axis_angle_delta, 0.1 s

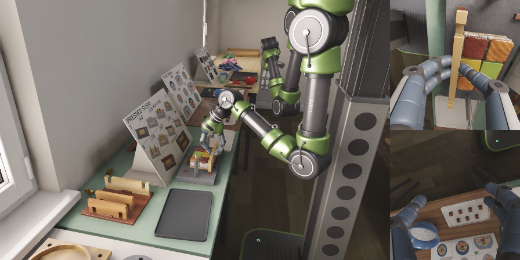R 197 -540 1012, 0 0 -100, 16 99 0, 92, tips 0 -55 145, 12 54 147, -12 54 147. L 380 64 879, -5 -4 -100, 100 3 -5, 6, tips 0 12 145, 12 -11 147, -12 -11 147. Base. Camera 198 1061 1428, 23 -88 -41, -97 -25 0

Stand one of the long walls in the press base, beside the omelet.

right position: 0.0 0.0 0.0; gripper: 9.2; thumb: 0.0 0.0 0.0; index: 0.0 0.0 0.0; middle: 0.0 0.0 0.0
left position: 0.0 -0.1 -0.1; gripper: 0.0; thumb: 0.0 -1.7 -0.7; index: 0.0 1.6 -0.7; middle: 0.0 1.5 -0.7
